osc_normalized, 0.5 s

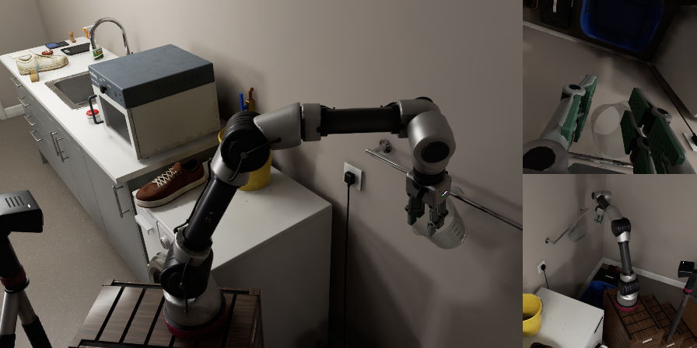R 281 -675 378, 20 -11 -97, 69 72 6, 40. Camera -628 -450 1089, 83 14 -54, 13 -99 -5

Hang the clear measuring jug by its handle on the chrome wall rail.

done
